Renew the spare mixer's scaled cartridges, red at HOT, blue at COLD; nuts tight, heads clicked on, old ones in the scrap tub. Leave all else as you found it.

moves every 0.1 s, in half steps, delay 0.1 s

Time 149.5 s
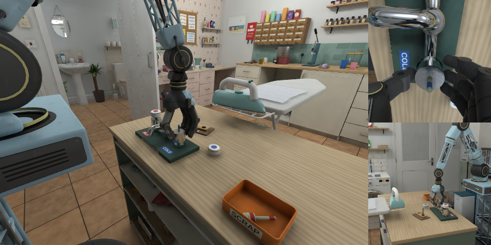C523 R490575400500600500578500563049t500463676i530532678m500535679r470533678e449400378

Rt500512497i500495499m500493498r500495499
R500496500
R500480500t500511497i500496499m500491498r500496499
R500460500
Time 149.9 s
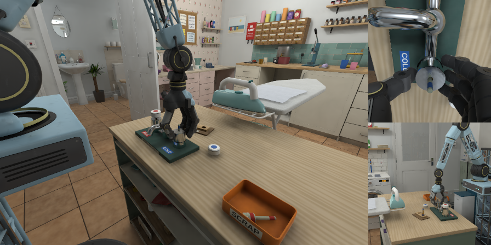C523 R490574400500600500578500563046t500466675i530528677m500535678r470528677e448400377

R502446501t500511498m500490499
R502440501i500499500m500490498
R502430501t500510498m500489498
R502424501t500508498m500490498
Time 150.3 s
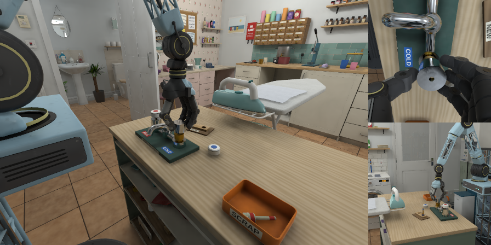C523 R490562400500600500578500563046t500468675i530526676m500537679r470526676e439393369

R515440506t500505499i500501501r500500501
R533464513t500503500m500491499r500501501
R564494523i500502501m500492499r500502501e525516529
R584516532t500502500e548532553
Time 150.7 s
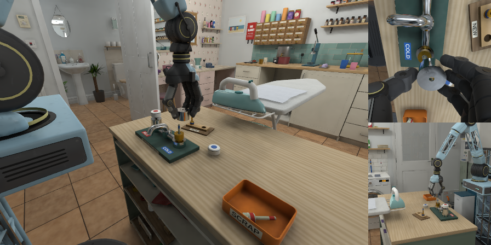C523 R495553402500600500578500563046t500467676i530527677m500537679r470527677e436391365

R588534533t500502499i500502500m500493498r500502500
R582546531t500502499i500502500r500502500
R581562528t500501499i500502500m500494499
R584578532t500503499i500501500m500493499
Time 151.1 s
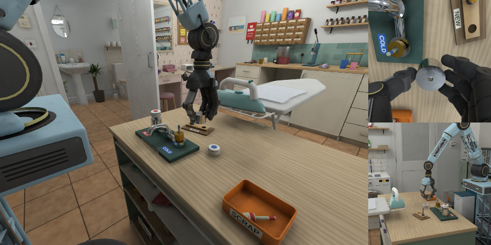C523 R513561408499600500578501563047t500465676i530529678m500535678r470529678e448399376

R579586529t500507499i500499500m500492499r500499500
R568584525t500511497i500497499m500491498r500497499
R543572515t500512497i500496499m500490498r500496499
R522558509t500510498m500490498
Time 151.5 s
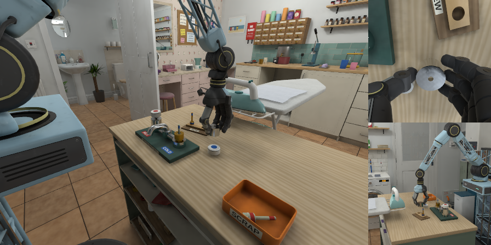C523 R529578414499600499578501563046t500466676i530528677m500536679r470528677e465414388

R507538503t500507499i500499500m500491498r500499500
R500526500t500505499i500501500m500491498r500501500
Rt500503500i500502501m500492499r500502501
R498504499t500502500i500503501r500503501
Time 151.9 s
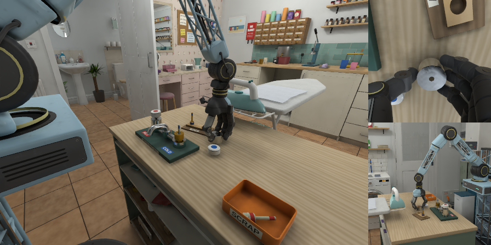C523 R530586414500600500578500563046t500467676i530527677m500537679r470526677e472420391

Rt500501500m500493499
Rr500502500
R500500500t500501499m500496499r500501500
R500502500t500501500m500499500r500499500
R500504500t500501500m500501500r500499500
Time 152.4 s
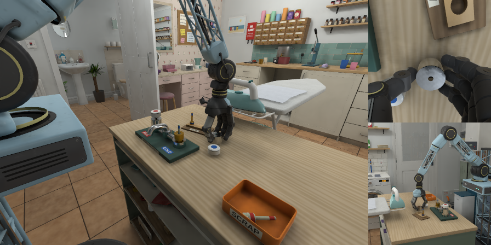C523 R530587415500600500578500563048t500465676i530529678m500536679r470529678e472421391

Rt500501500r500501500
R500498500t500499500i500501500m500501500
R500476500i500502500m500501500r500502500
R498454499500504500500t500496500i500504500m500504500r500503500
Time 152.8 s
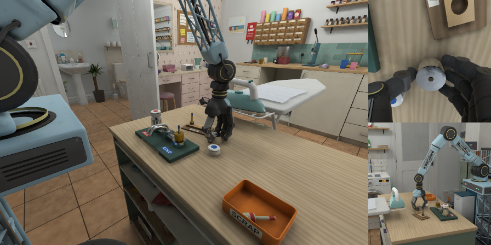C523 R530587415500600500578500563049t500465676i530529678m500538679r470529678e472421391

R491442496500524500500t500494500i500508500m500506500r500508500e457468494
R483444495500546500500t500491499i500511500m500508499r500512500e445468502
R471450491500570500500t500490499i500513500m500509499r500513500e438472510
R463458485500590500500t500489499i500512500m500509499r500512500e431474516
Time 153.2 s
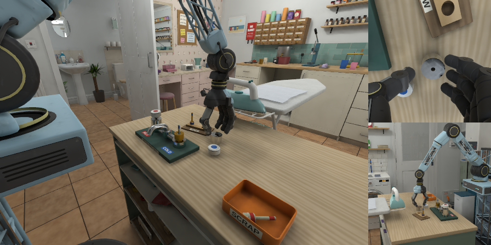C523 R528575414500600500590500543063t500458676i530539678m500544679r470539678e460413390

R461464484499598502500m500506500e432480518
R462470487499600502500m500502500e435486522
R464474488499600502500t500498500m500499500e435490522
R465476486500598500500m500498500
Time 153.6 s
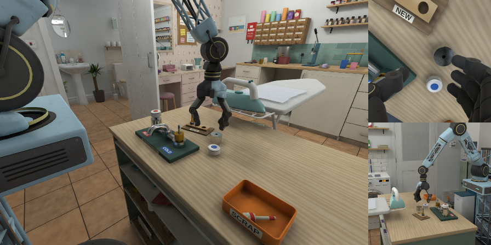C523 R521568411500600501598500482078t500449675i530548678m500551678r470548678e450409393

R467478487498598499500
R468478487497596501500
R468478489499596502500
R467480487500594500500
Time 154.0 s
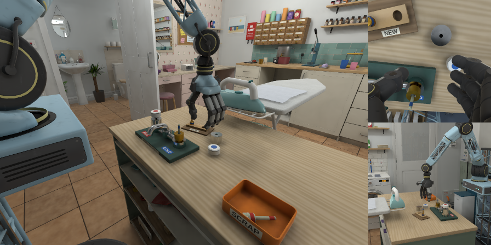C523 R513563408500600500561500421077t500449675i530548678m500550678r470548678e437408397

R467480487500594500500e436504524
R462484487499594502500
R462486487499594502500
R457490483497596501500
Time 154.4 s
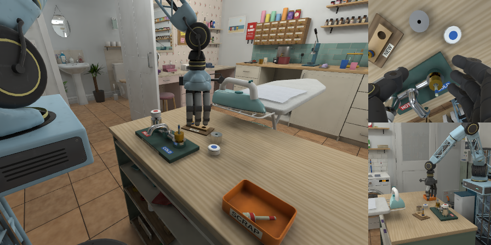C523 R506559406500600501496501400077t500449675i530548678m500549678r470548678e424408401

R454494481498598499500
R447500481500594500500
R447502481500584500500e436518520
R457504483499562502500e448518518
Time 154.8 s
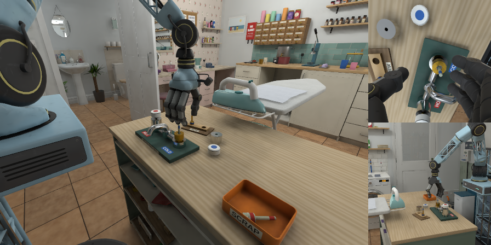C523 R495557402500600501426501432077t500449675i530548678m500549678r470548678e407411406

R475504492499532502500
hold
hold
hold
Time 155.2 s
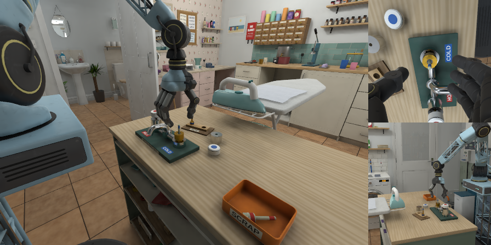C523 R490558400500600501413500450077t500449675i530548678m500549678r470548678e404413407

R500524500t500503500i500497500m500497500r500497500
R503548499t500507500i500494500m500494500r500494500
R503566499498500499500t500510500i500491500m500491500r500491500
R500568500t500511500i500489500m500489500r500489500
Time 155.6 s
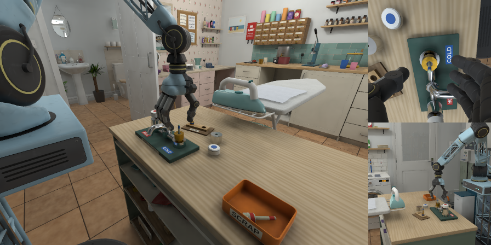C523 R490563400500600500414500449072t500451675i530546678m500547678r470546678e407415410

R498556499t500512500i500488500m500488500r500488500
R500538500t500511500i500488500m500488500r500488500
R498518499t500511500i500488500m500488500r500489500
R501506498t500511500i500495500m500494500r500495500
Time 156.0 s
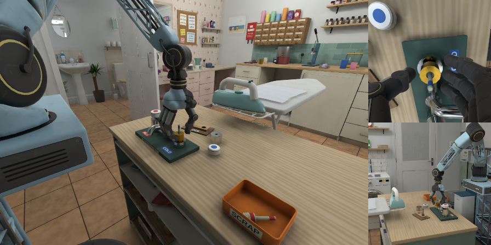C523 R490575400500600500414500449043t500465676i530531678m500532678r470531678e414421416

Rt500508498i500496499m500495499r500496499
Rt500519493i500492497m500489496r500491497
R500500500500496500500t500531486i500485495m500481494r500484495
R498498499500474500500t500532485i500485495m500479493r500485495e507494494
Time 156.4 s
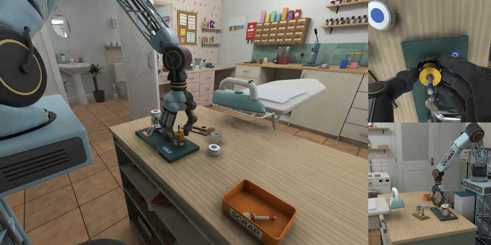C523 R490576400500600500414500449034t500472675i530522676m500529678r470522676e414421416

R496498499500448500500t500533485i500487496m500474492r500488496
R495498496500426500500t500530487i500493499r500494499
R495496496500412500500t500526489i500498501m500474493r500499501e527468465
R496496494500406500500t500523491i500503502m500479495r500502502
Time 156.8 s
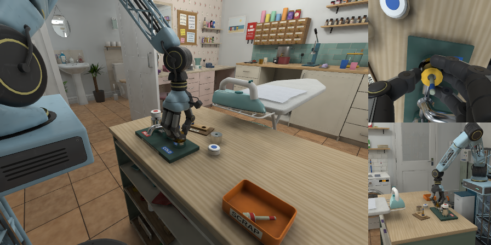C523 R491576401500600500435500424032t500475674i530508672m500531678r470509672e417419413

R496498494502404501500t500519493i500505502m500481495r500504502
R496498494502402501500t500516495i500506502m500483496r500505502e536468458
R499498493500402500500t500514496i500505502m500484496r500505502
R499498493500402500500t500512496i500505501m500483496r500505501
